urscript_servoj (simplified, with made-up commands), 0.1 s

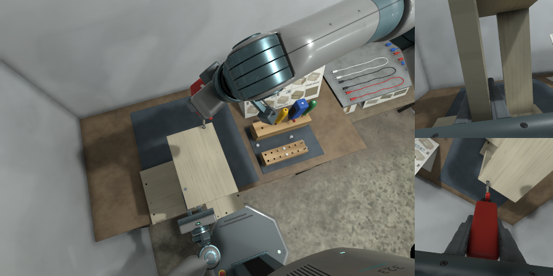R joints 105 9 -84 110 80 -85 76, 553 115 1357, 42 21 -88, -45 90 0, 42. L joints -2 46 -71 124 99 75 102, 424 221 1030, 100 1 0, 1 -100 0, 18. Torso joints 929. Base. Camera 292 183 1810, 33 -11 -94, -31 -95 0
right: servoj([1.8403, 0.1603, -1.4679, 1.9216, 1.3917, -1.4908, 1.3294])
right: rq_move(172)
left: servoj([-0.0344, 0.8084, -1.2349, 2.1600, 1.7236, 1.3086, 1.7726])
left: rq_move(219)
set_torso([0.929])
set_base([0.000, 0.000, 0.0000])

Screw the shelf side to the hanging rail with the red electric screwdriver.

right: servoj([1.8302, 0.1554, -1.4872, 1.9284, 1.3615, -1.4913, 1.3675])
right: rq_move(192)
left: servoj([-0.0365, 0.8024, -1.2313, 2.1695, 1.7410, 1.3159, 1.7542])
left: rq_move(255)
